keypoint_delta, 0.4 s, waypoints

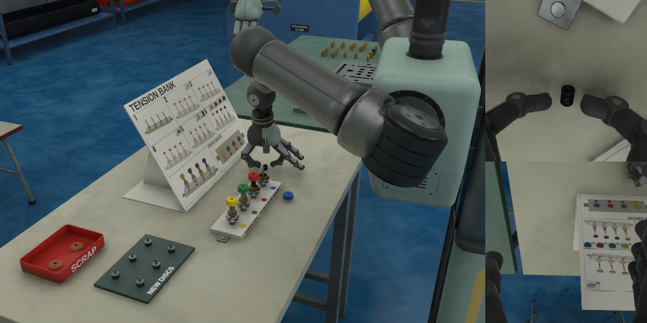R 17 398 1494, 0 100 0, -30 0 -95, 126, tips 0 -75 145, 23 74 147, 0 74 147, -23 74 147. L 60 693 1304, 7 99 13, -100 6 4, 25, tips 0 22 129, 23 -101 131, 0 -21 130, -23 -102 129. Base. Camera 701, 0 46 89, 100 1 0

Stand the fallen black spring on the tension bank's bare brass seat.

R500500500500500500500500500 L501508500504501500495501500t500499500i500498497m500500500r500500500 B500500500
